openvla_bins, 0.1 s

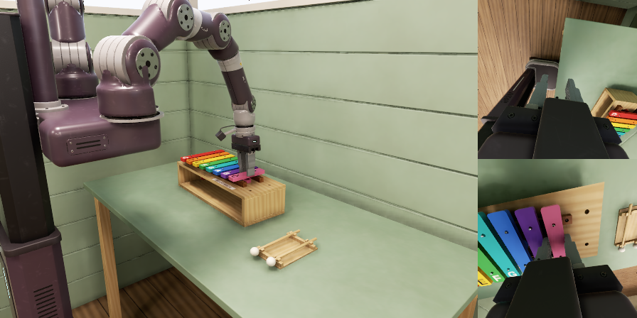R 27 40 1204, 5 97 25, 60 17 -78, 29. L -569 -113 1314, 0 96 30, 81 -17 57, 37. Base. Camera 1298, 0 -95 -30

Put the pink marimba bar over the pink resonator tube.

128 128 128 128 129 127 0 128 128 128 128 128 128 101 128 128 128
